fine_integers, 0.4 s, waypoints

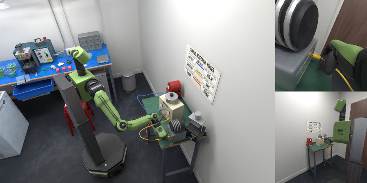R 382 -647 833, 19 -29 -94, -38 -90 20, 0, tips 16 37 105, 19 53 107, 7 45 63, -10 43 56. Base. Camera -266 -1253 2131, 42 63 -65, 79 -60 -7
38223,-64741,83325,28187,-5329,3580,0,1629,3670,10535,1911,5309,10660,681,4468,6272,-1033,4311,5578,0,0,0

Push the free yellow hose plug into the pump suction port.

38930,-64885,83823,28221,-5249,3750,0,2092,5809,9103,2358,3213,9175,681,4472,6265,-1031,4314,5570,-21,0,-11
